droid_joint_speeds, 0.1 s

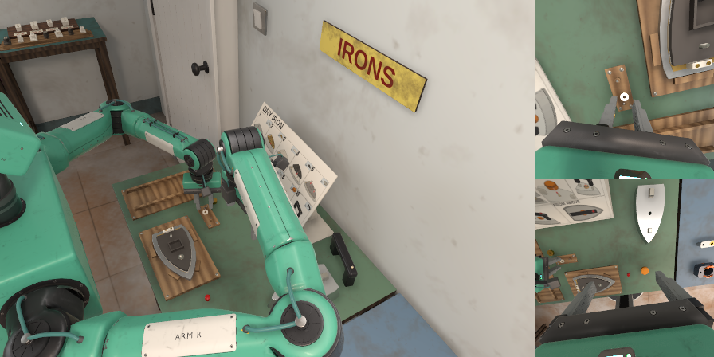R joints 107 34 -85 111 -72 99 -101, 490 -105 264, 0 0 -100, 0 -100 0, 110. L joints 72 45 -78 116 78 -95 134, 505 180 42, 0 1 -100, -90 44 1, 29. Torso joints 578. Base. Camera 201 -642 936, 41 62 -67, 85 -52 4

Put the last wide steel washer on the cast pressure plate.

[0.00, 0.00, 0.00, 0.00, 0.00, 0.00, 0.00, 0.00, -0.07, 0.00, -0.04, -0.06, -0.09, 0.07, -0.05, 0.74, 0.000, 0.000, 0.000, 0.00]
